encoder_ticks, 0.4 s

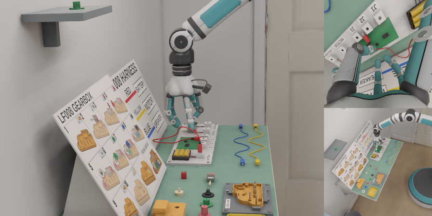R joints 10 72 55 0 53 7, 744 -120 72, 0 0 -100, 95 -30 0, 29, tips 0 -22 147, 112 -37 129, 13 18 147, -14 18 147, -113 -37 129. Torso joints 778. Camera 1033 1455 521, -14 -96 -24, -99 15 -4
2163,2865,2678,2052,2650,2127,29,0,-22,147,112,-37,129,13,18,147,-14,18,147,-113,-37,129,778

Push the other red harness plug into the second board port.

2156,2918,2591,2067,2681,2151,28,0,-23,147,112,-36,130,13,18,147,-13,17,147,-113,-36,129,778
